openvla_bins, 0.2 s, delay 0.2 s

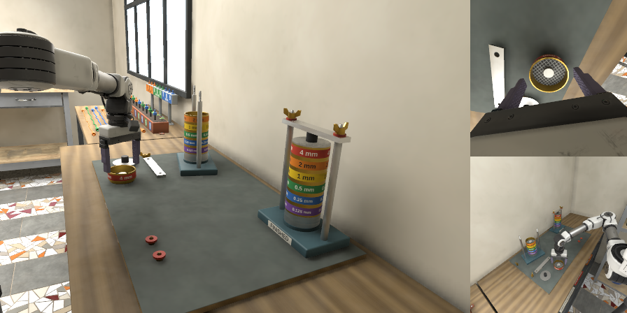R -336 22 991, -5 95 31, -55 23 -80, 94. Base. Camera 1264, 5 -95 -30

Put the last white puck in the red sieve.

128 124 127 128 128 128 125 128 128 128
